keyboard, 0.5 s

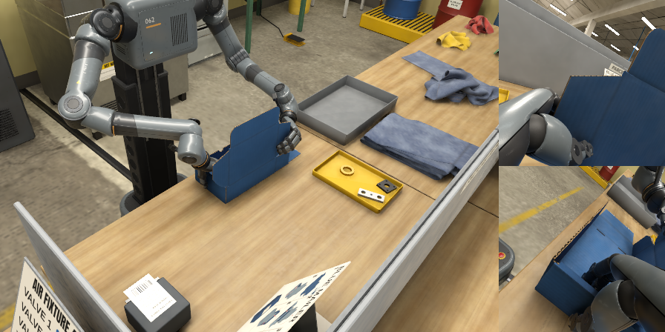R -89 956 1012, -7 99 -8, 68 10 72, 35, tips 17 34 124, 27 86 125, 6 86 124, -16 81 121. L 148 862 1118, -58 39 -72, -69 23 68, 0, tips 18 -41 123, 24 -56 124, 6 -52 125, -13 -49 122. Base. Camera 1804, 4 65 76, 100 -5 0

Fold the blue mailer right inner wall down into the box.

R> a1 i3 l2 x27 thumb 3 24 -11 index -1 -18 -2 middle 0 -10 -1 ring 0 -4 0
